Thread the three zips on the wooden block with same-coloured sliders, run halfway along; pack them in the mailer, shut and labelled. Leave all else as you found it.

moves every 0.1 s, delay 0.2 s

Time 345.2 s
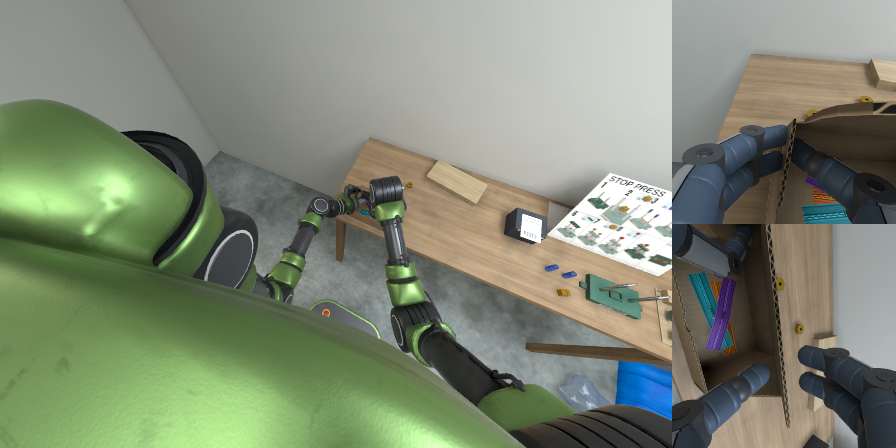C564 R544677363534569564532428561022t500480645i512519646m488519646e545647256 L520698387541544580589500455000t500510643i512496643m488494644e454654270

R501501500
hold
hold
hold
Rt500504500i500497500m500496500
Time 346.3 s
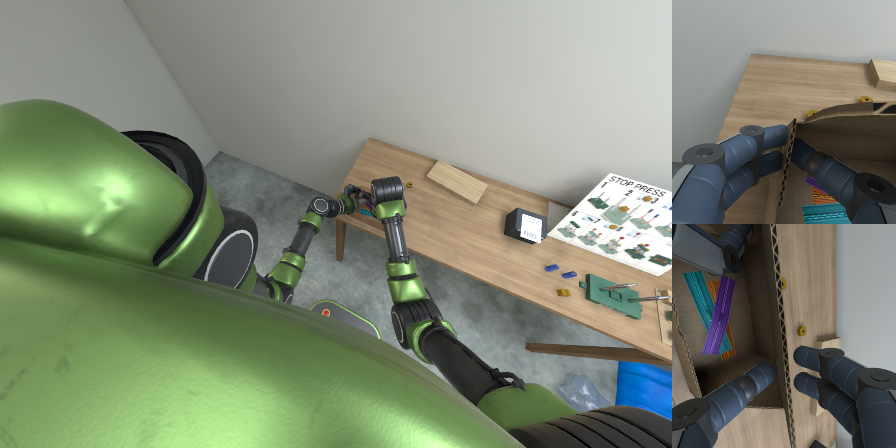C564 R545680365533569564532428561013t500485645i512516646m488514647e546647257 L520698387541544580589500455000t500510643i512496643m488494645e454654270

Rt500505500i500496500m500495500
Rt500505500i500496500m500495500
Rt500499500i500496500m500498500
Rt500499499i500496500m500500499
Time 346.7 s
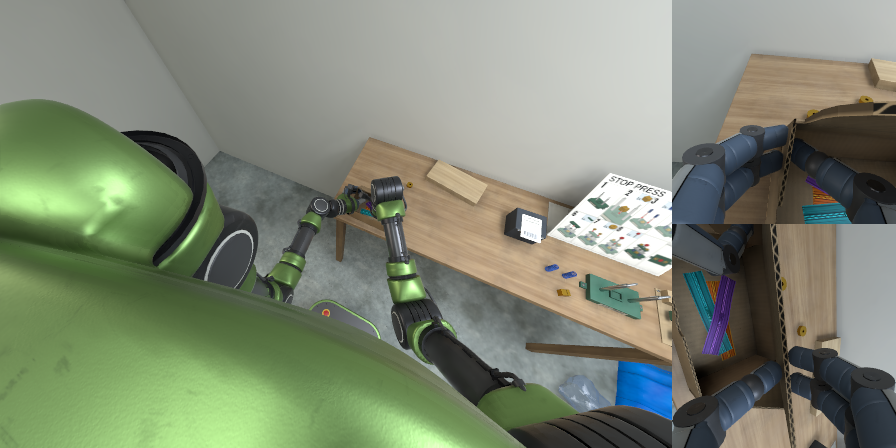C564 R545680365533569564532428561003t500490645i512512646m488509647e546647257 L520698387541544580589500455000t500510643i512496643m488494645e454654270

Rt500499499i500495500m500500499
Rt500507498i500498499m500495498
Rt500516494i500492496m500488496
Rt500523488i500486492m500482492
Rt500523487i500484491m500481491
Ri500483491
R500499499501500500500t500521488m500481490
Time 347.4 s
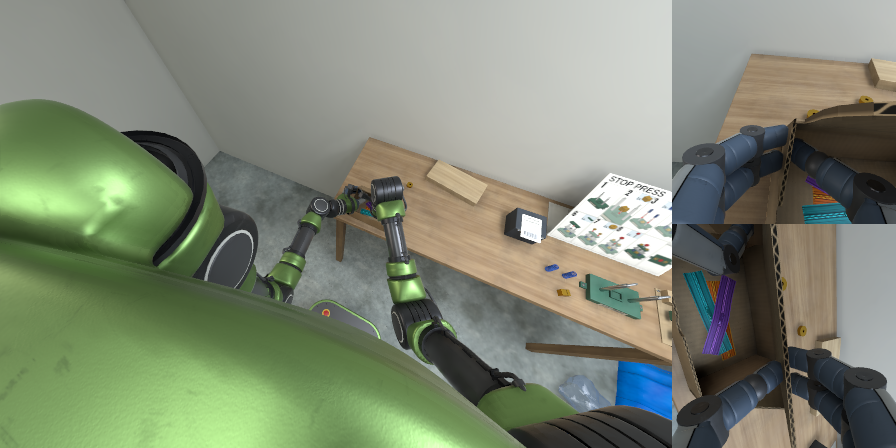C564 R545680365533569564532428561000t500493645i512507646m488507647e546647257 L520698387541544580589500455000t500510643i512496643m488494645e454654270

R500499499502500499500i500484492
hold
R500499499503500499500
hold
hold
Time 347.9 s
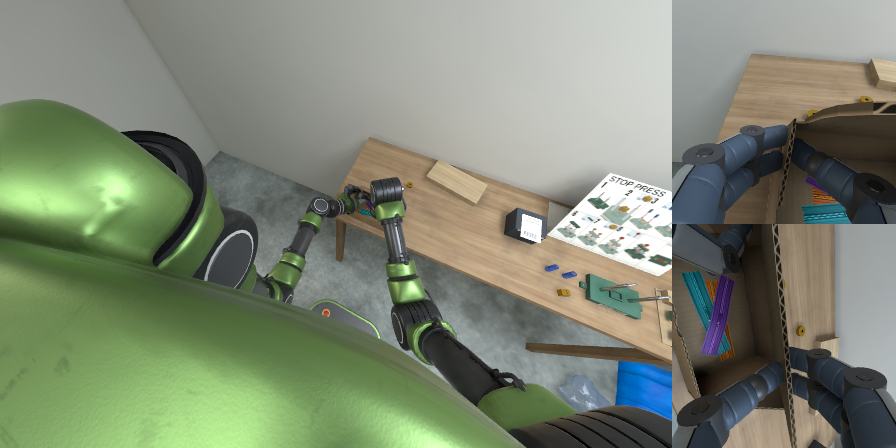C564 R545680365534568565531427561000t500493645i512507646m488507647e545647256 L520698387541544580589500455000t500510643i512496643m488494645e454654270

hold
hold
hold
hold
